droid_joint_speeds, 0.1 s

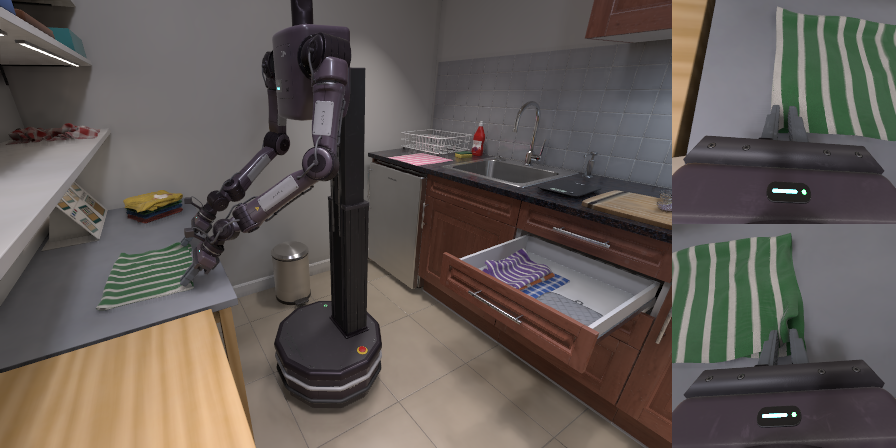R joints 1 7 -26 64 16 -21 23, 534 -163 807, 71 -3 -71, -8 -100 -4, 16. L joints 11 15 -43 59 10 -21 37, 558 137 808, 70 -8 -71, -8 -100 4, 12. Torso joints 939. Base. Camera 537 1128 1356, -43 -82 -39, -88 47 -2

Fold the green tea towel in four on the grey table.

[-0.02, 0.05, 0.04, 0.07, -0.05, -0.04, 0.01, 0.69, -0.02, 0.06, 0.03, 0.07, -0.03, -0.03, 0.01, 0.69, 0.000, 0.000, 0.000, 0.00]
